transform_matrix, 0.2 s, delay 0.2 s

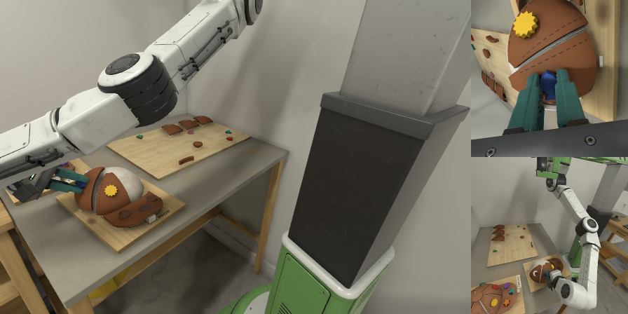R 376 410 946, 24 -71 -66, -20 63 -75, 18. Base. Camera -221 407 1304, 68 -56 -47, -60 -80 8
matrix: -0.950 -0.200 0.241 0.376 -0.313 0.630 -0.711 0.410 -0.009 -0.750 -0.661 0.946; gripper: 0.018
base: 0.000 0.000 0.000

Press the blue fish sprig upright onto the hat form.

matrix: -0.950 -0.201 0.240 0.377 -0.313 0.632 -0.709 0.404 -0.009 -0.749 -0.663 0.934; gripper: 0.000
